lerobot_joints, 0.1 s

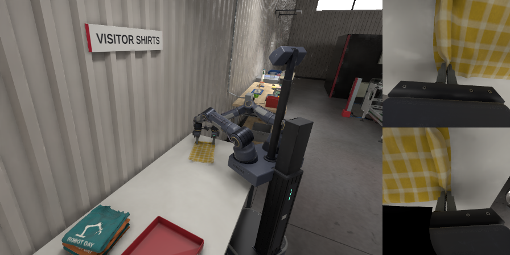R joints -5 82 30 61 -59 62 2, 566 26 25, 0 0 -100, 76 -65 0, 3. L joints 1 82 7 40 -32 64 -114, 654 151 14, -4 2 -100, -76 65 4, 3. Torso joints 588. Base. Camera -775 1093 889, 79 -48 -39, -51 -86 4
{"right_j1.pos": -5.1, "right_j2.pos": 81.6, "right_j3.pos": 30.1, "right_j4.pos": 61.1, "right_j5.pos": -59.2, "right_j6.pos": 61.8, "right_j7.pos": 2.5, "right_grip.pos": 3, "left_j1.pos": 0.7, "left_j2.pos": 81.6, "left_j3.pos": 7.1, "left_j4.pos": 40.3, "left_j5.pos": -31.8, "left_j6.pos": 64.4, "left_j7.pos": -114.2, "left_grip.pos": 3, "t1.pos": 588.4, "forward.pos": 0.0, "left.pos": 0.0, "turn_left.pos": 0.0}

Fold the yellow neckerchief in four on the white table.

{"right_j1.pos": -5.1, "right_j2.pos": 81.6, "right_j3.pos": 30.1, "right_j4.pos": 61.0, "right_j5.pos": -59.2, "right_j6.pos": 61.9, "right_j7.pos": 2.4, "right_grip.pos": 5, "left_j1.pos": 0.8, "left_j2.pos": 81.9, "left_j3.pos": 7.1, "left_j4.pos": 40.2, "left_j5.pos": -31.8, "left_j6.pos": 64.2, "left_j7.pos": -114.2, "left_grip.pos": 3, "t1.pos": 588.1, "forward.pos": 0.0, "left.pos": 0.0, "turn_left.pos": 0.0}
